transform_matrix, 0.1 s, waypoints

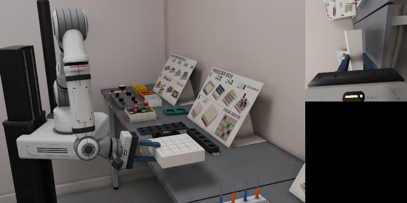R 441 -264 966, 88 41 -24, -22 -10 -97, 41. Base. Camera 554 -1178 1410, -12 95 -28, 99 12 -3
matrix: 0.425 -0.222 0.878 0.441 -0.905 -0.095 0.414 -0.264 -0.008 -0.970 -0.242 0.966; gripper: 0.041
base: 0.000 0.000 0.000

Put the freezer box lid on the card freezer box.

matrix: 0.425 -0.228 0.876 0.441 -0.905 -0.101 0.413 -0.265 -0.006 -0.968 -0.249 0.969; gripper: 0.035
base: -0.001 0.000 0.000
